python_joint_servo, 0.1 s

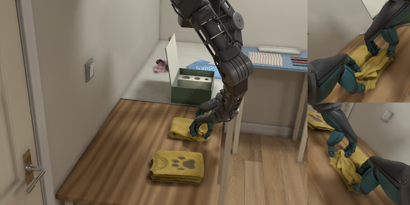R joints -42 20 -62 76 77 49 -65, -71 -39 24, 12 4 -99, 93 33 12, 20, tips 15 29 124, 21 64 125, 4 64 125, -13 65 121. L joints -44 26 -57 82 75 41 -65, -55 76 25, 10 -5 -99, -91 41 -12, 36, tips 15 -21 124, 21 -72 125, 4 -72 125, -12 -73 122. Torso joints 634. Base. Camera -72 1683 965, 14 -89 -44, -99 -16 2
right.servo_j([-0.739, 0.345, -1.082, 1.319, 1.352, 0.857, -1.132])
right.gripper.move(0.020)
right.move_thumb(0.015, 0.029, 0.124)
right.move_index(0.021, 0.064, 0.125)
right.move_middle(0.004, 0.064, 0.125)
right.move_ring(-0.013, 0.065, 0.121)
left.servo_j([-0.775, 0.452, -0.992, 1.429, 1.317, 0.721, -1.142])
left.gripper.move(0.036)
left.move_thumb(0.015, -0.021, 0.124)
left.move_index(0.021, -0.072, 0.125)
left.move_middle(0.004, -0.072, 0.125)
left.move_ring(-0.012, -0.073, 0.122)
torso.move(0.634)
base.move(0.000, 0.000, 0.000)

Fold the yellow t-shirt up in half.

right.servo_j([-0.728, 0.336, -1.084, 1.294, 1.347, 0.858, -1.117])
right.move_index(0.021, 0.065, 0.125)
left.servo_j([-0.764, 0.444, -0.996, 1.407, 1.311, 0.721, -1.127])
left.move_ring(-0.012, -0.072, 0.122)
